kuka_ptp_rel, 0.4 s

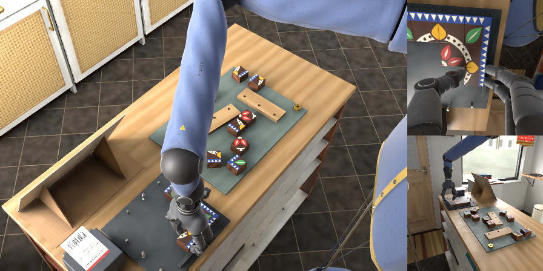R joints 91 6 -117 106 -64 -7 31, 588 120 49, 0 1 -100, -93 38 0, 40, tips 0 -32 176, 15 30 178, -15 30 178. Torso joints 843. Base. Camera 396 609 1189, 18 -58 -79, -95 -31 1

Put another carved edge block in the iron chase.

GRIP(47.6)
SET_thumb({thumb_x 0.0, thumb_y -12.5, thumb_z 2.5})
SET_index({index_x 0.0, index_y 10.4, index_z 2.1})
SET_middle({middle_x 0.0, middle_y 11.4, middle_z 2.1})
